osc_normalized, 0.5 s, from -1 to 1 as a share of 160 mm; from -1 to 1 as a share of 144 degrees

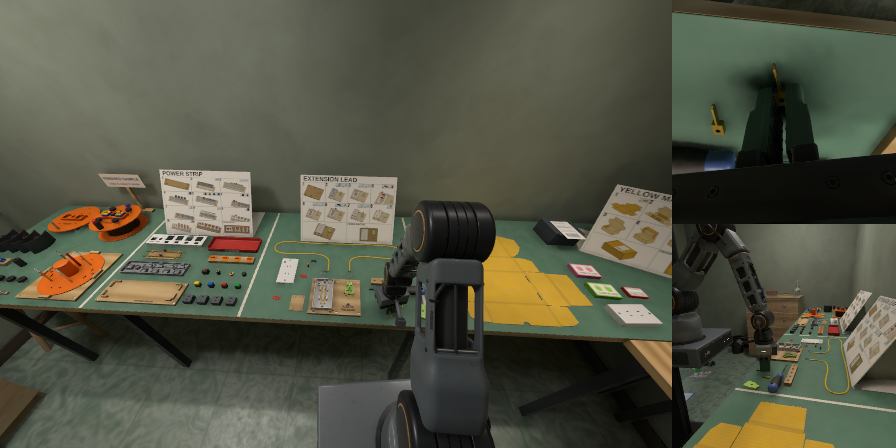R 412 -42 15, -1 0 -100, -17 99 0, 7. Base. Camera 24 162 745, 75 -4 -66, -6 -100 0

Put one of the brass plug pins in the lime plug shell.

[0.104, 0.147, 0.247, 0.000, 0.000, -0.020, 1.00, 0.000, 0.000, 0.000]
